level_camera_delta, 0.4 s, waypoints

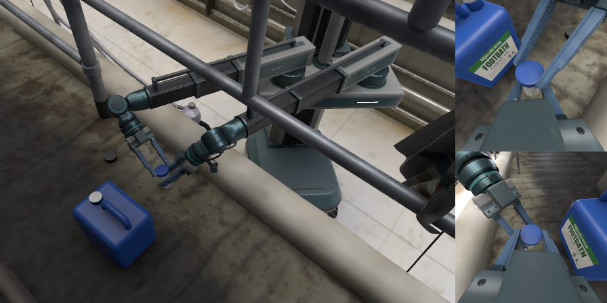R -165 941 654, 59 55 -60, -74 7 -67, 45. L -153 986 647, -67 74 -9, -5 8 100, 36. Camera 1102, 4 79 61, 100 -6 0

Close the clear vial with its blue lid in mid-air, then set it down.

R500500500500500499511 L500500500499500500492
